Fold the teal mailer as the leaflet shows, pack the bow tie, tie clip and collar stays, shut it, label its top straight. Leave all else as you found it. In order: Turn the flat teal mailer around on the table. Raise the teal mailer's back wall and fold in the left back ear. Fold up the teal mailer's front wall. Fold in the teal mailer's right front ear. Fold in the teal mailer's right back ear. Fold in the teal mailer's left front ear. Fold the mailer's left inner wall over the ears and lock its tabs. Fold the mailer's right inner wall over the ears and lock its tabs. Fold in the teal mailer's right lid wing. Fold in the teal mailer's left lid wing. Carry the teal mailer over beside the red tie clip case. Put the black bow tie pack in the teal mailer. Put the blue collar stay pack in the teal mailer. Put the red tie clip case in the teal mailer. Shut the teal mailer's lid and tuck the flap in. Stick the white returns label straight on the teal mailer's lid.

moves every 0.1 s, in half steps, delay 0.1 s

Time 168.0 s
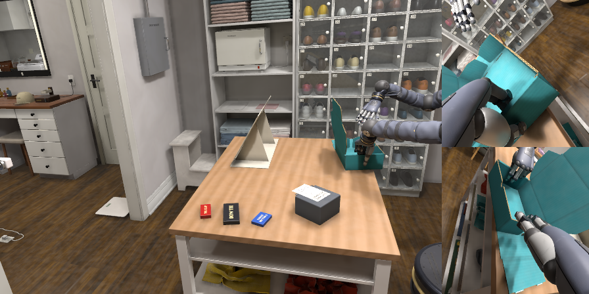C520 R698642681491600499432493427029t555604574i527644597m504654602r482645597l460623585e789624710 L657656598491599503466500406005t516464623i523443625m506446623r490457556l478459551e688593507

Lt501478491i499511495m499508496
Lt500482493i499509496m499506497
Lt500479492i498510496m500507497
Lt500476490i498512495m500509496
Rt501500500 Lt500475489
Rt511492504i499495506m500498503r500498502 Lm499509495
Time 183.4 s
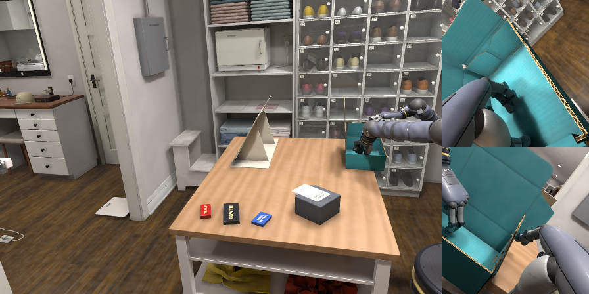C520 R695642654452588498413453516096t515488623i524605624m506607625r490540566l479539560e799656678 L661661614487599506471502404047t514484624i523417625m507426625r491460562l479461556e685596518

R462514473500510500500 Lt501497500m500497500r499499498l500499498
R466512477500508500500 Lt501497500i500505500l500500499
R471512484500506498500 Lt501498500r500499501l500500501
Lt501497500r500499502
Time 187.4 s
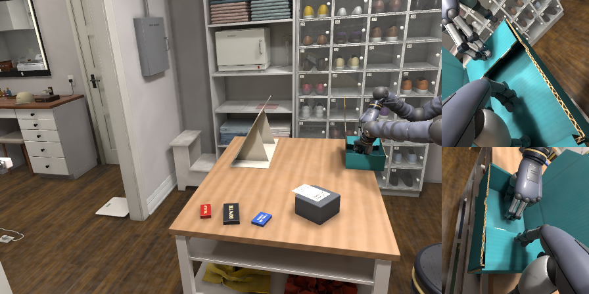C520 R684646653498600506429502430094t515492624i523600626m506602625r490540566l479539560e764637690 L661662614487599506471502404049t514485624i523418625m507424625r490458560l479460554e685596518

R485510511500480506500t500512500i500489500m500487501 Lm500499500l500500501
R483510509500478504500t500513500i500488500m500487500
R483510507500478504500t500513500i500487500m500488500
R483510507500478506500t500505500m500488500
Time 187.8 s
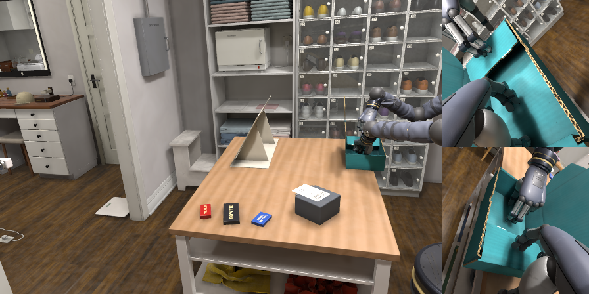C520 R682646655492600504441498420066t515508624i524587625m507591625r490540566l479539560e764636691 L661662614487599506471502404049t514485624i523418625m507424625r490458560l479460555e685596518

R485512507498478506500t500503500i500495500m500489500 Lm500501500
R485512507498478506500t500502500i500495500m499495500
R483512507500480504500t500503500i500495500m499495500 Lr500500499l500500499
R484512505498480504500t500499500i500499500m499499500
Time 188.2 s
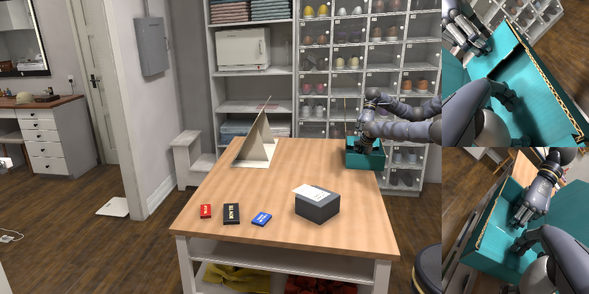C520 R680647655486599500455494411052t515515624i524581625m507581625r490540566l479539560e763635691 L661662614487599506471502404049t514484624i523418625m507424625r490458561l479460555e685596518

R484512503498480504500t500507499i499495499m500496499r500501499l500501499
R486510501498488504500t501516497i499491499m500492498r500500497l500500497
R490510497498496504500t501522496i498487499m500489498l501500497 Lm500499500r500500501l501500501
R492510497498502506500t501516497r500500497l501500497
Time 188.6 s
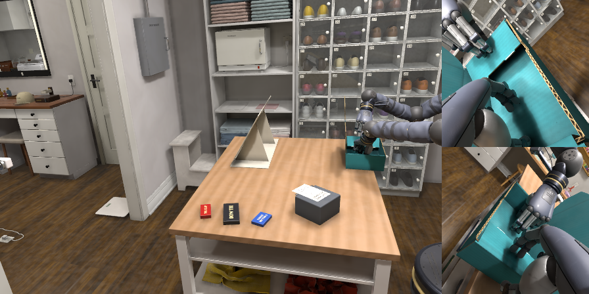C520 R678647654483598496468490406041t515521624i524579625m506576624r490540565l479539559e761634690 L661662614487599506471502404049t514485624i523418625m507424625r490459560l478460554e685596518

R492510499498502506500t499488502i500500501m500504501r500500502l500500502
R492510499498502504500t499484502m500508502r500500502l500500502
R490512495498500502500t499482502m500507502 Lm500501500
R491512491500500502500t500493501i500502500m500502501r500501501l500500501 Lt501494500r500500499l500500499
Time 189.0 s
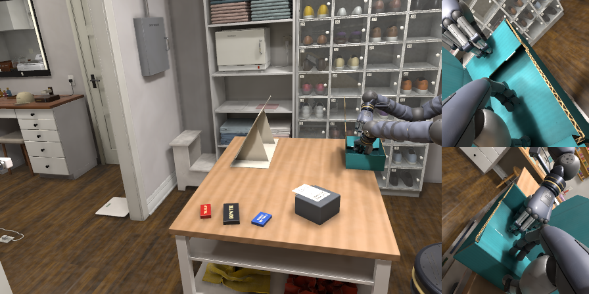C520 R678648653478597494467487406038t515522624i523575626m506575625r490540565l479539558e762636690 L661662614486599506471502404049t514485624i523418625m507423625r490459561l479460555e685596518

R491512491t500500501
R489512489502502502500t500503500
R489510489 Lt501495500
R492508493i501500500
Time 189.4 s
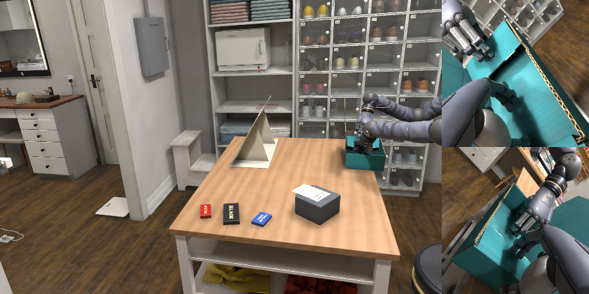C520 R677649651476597494468486406046t515516625i523577626m506577626r490540566l479539559e763637688 L661662614487599506471502404049t514485624i523418625m507424625r490459560l479460554e685596518

Lm500499500
hold
Ri500499500 Ll500500501
R494508502t500501500m500495500
R494516502506500498500 Lm500501500
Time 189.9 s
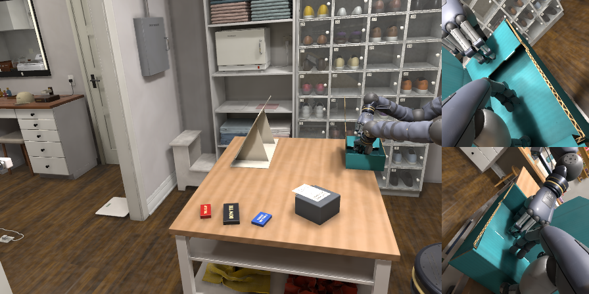C520 R676649650476597494467486407046t515516624i524577626m506577626r490540566l479539559e763638688 L661662614487599506471502404049t514485624i523418625m507424625r490459560l478460555e685596518

R496524504514500499500m500494500 Lt501494500l501500500
R496528506518500497500t501506499i500497499m500497499
R495528508518500497500t501508499i500496499r500500499l500500499
R495524510516500495500m500499499r500500498l500501498 Lt501495500
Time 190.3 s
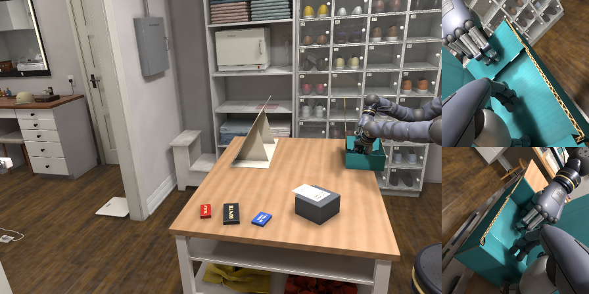C520 R677653651477597503467495406040t515519624i524575625m506572625r490540566l479539559e763637688 L661662614487599506471502404049t514485624i523418625m507424625r490459560l479460555e685596518

R497518508516500495500r500500497 Lm500499500
R495514508514500495500t500504500i500497500m500497500
R495514508512500497500m500497500l501500499 Lt501496500
R497512508510500505500t500503500i500497500m500496500 Lr500500501
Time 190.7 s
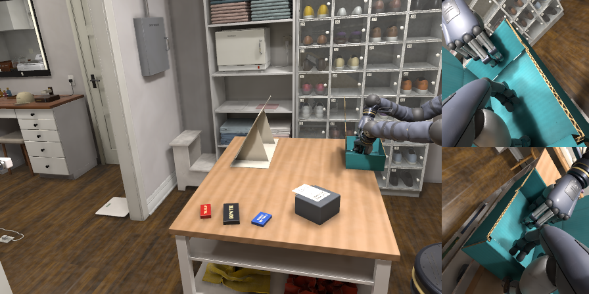C520 R677655652479597514467506406032t516525624i524572625m506571624r490540563l478540557e761636689 L661662614487599506471502404049t514484624i523418625m507424625r490459560l479460555e685596518

R499510508509498515500t500503500i500497500m500496500 Lt501495500
R500510506509498515500 Lm500501500
R496508506505500508500t500503499i500497500m500496499 Lr500500499
Ri500497500m500496499
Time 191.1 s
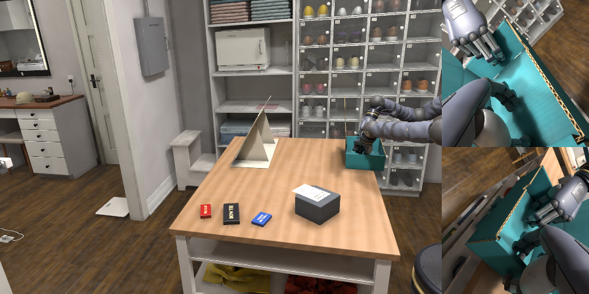C520 R678656653470594519468509406026t516528624i524570625m506568625r490540563l479540557e765637690 L661662614487599506471502404049t514485623i523418625m507424625r490459561l479460555e685596518

Rt500502499i500497500 Ll500499499
R494504502t500501500 L494504502500500500500
Rt500503500i499497500m500497499r500501499l500500499
Rt500504500m500496499
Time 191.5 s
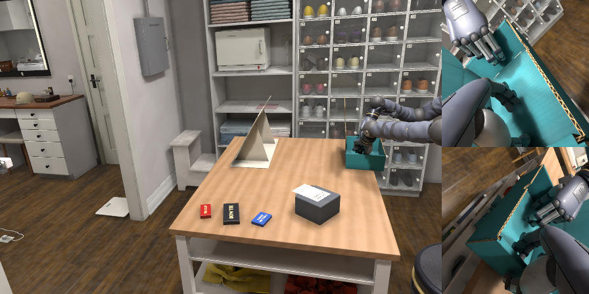C520 R677656653470593519468509406022t516529623i524567625m506565624r490540563l479540557e765638690 L661661614487599506471502404043t515481624i524421625m507425625r490459560l479459554e685596517

Rt500506499i499497500 Li499502500
Rt500508498i500496499m500496499r500500499l500500499
Rt500509498i500494499m500495499 Lt500500501m500499500
R500504502500500502500t501510498m500494499r500500498 L500510498t500501500i500501500r500500501l500501501
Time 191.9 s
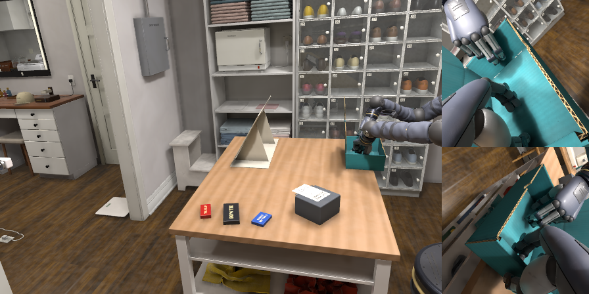C520 R677656653470593520467509406020t516530623i523567625m506565624r490541562l479540556e765638690 L661661614487599506471502404042t515481624i523423625m507425625r490459560l479459554e685596517

R502506504503500508500t501511497i499494499m500493498l500500499 L507526492498502500500t500502500m500498500r500500502l500501502
R504506506507498513500t501513496i499493498m500492497 L509538487496502498500i500499500r500501503
R503508508507498511500t501514496i499491498m499491497l500501499 L509540487t501503501i501499501l501500502
R503506508503500508500t501514496m499490496r500501499 Lr500500502l501500502
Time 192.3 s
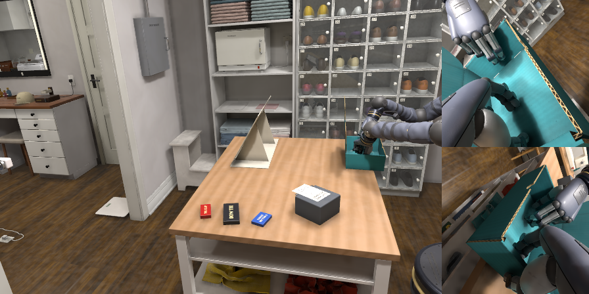C520 R677656653463591522468509406020t515532623i523567625m507565625r490541560l478540555e767638691 L661662613486599507471502404042t513480623i521422624m507423625r491459562l478460556e686597517

R501506510496500506500t502515496i499489498m499489496l501501499 L507538490494502498500
R501504514490500503500t502516495i499488497m500488495r499501499 Lr500500502
R501504516486500505500t503516494m500487495r499500499l500500499 Ll500501501
R501504516481502507500t503516494i498486496m500486494l500500499
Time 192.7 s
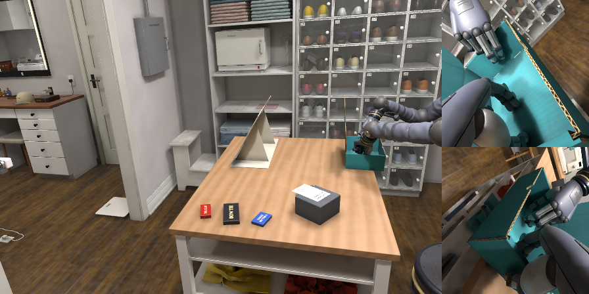C520 R678656654459590517468503405018t515534623i524568626m506566626r490542559l479541554e771640692 L661662613486599507471503404042t513479623i521422625m507423625r491459564l479460557e686597517

R503502516477502506500
R503500518475500506500t503516494i498484495m499484493r500501499
R503500518473500508500t504516494i498483495m498482492r500501498l500500499
R503498518475502510500
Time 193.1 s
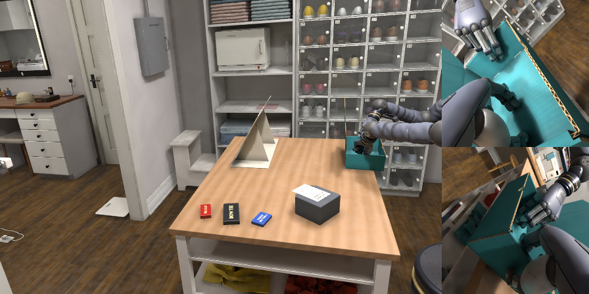C520 R678656654454589501468484406017t514536622i524568626m507567627r490542558l478541553e777642692 L661662613486599507471503404042t513479623i521422625m507423625r491460565l479461558e686597516

R503498516479502508500t505517494i497482494m498480491 Ll500500501
R501496516483500507500i497481494m499479490l500501499
R501494514490500503500
Ri498481493m499478489r500501499
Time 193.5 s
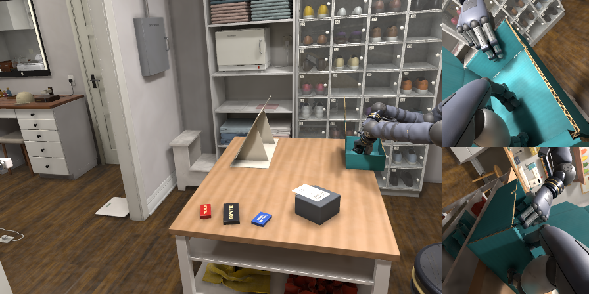C520 R678657655450586488470470409015t513538621i524568626m506568627r490543557l478542552e781645690 L661662613486599507471503404042t513479623i521422625m507423625r491459565l479461559e686597516

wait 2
R497496508t507515494m499477488 L505534492
R496496504 L504528494
R496496500 L504520496
R494498498 L502510496
